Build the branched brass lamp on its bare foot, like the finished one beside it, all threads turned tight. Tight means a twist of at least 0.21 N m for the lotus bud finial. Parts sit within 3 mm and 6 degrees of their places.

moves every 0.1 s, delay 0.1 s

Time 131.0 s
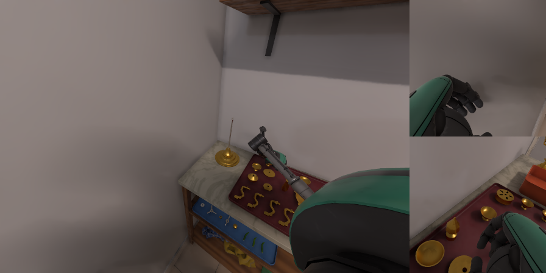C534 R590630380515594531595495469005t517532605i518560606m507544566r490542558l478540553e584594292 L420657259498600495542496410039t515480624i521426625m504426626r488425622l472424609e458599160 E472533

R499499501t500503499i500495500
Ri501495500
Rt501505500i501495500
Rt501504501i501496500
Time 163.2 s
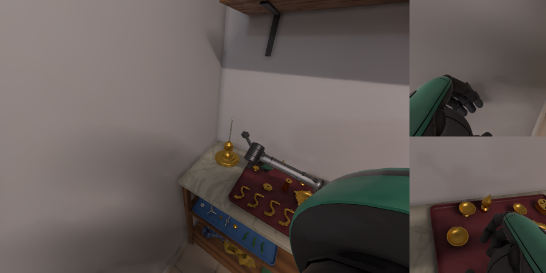C534 R566630372491593535598501522026t516517617i517573607m506544573r490540565l479539558e602582285 L420658259498600495542496410039t515480624i521426625m504426626r488425622l472424609e458599160 E472533

R512519475499524499500
R512517476499523500500
R511515479499520500500e492512493
R509513482499517499500e494509495
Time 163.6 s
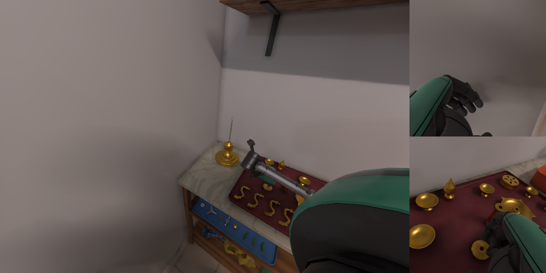C534 R571638361503594535599501487029t516516607i516577608m506543575r490540566l479539559e597590281 L420658259498600495542496410039t515480624i521426625m504426626r488425622l472424609e458599160 E472533

R508511485500514499500
R506508488500511500500
R504506492500508500500
R502503495499505500500
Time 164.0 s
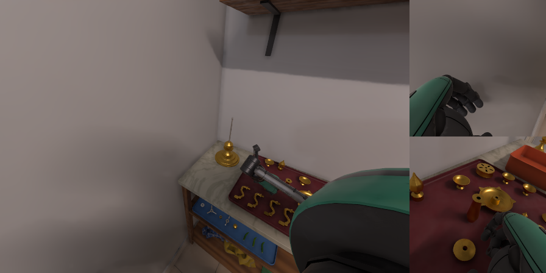C534 R575642354511594533594501467029t516516607i516578608m506543575r490540566l479539559e595593278 L420657259498600495542496410039t515480624i521426625m504426626r488425622l472424609e458599160 E472533

hold
R500500500
hold
R501501501
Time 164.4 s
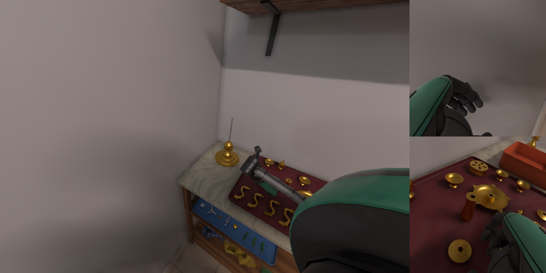C534 R576643353513594532593500462029t516516607i516578608m506543575r490540566l479539559e594594278 L420657259498600495542496410039t515480624i521426625m504426626r488425622l472424609e458599160 E472533

R505507506
R509513512
R511517514
R510516512
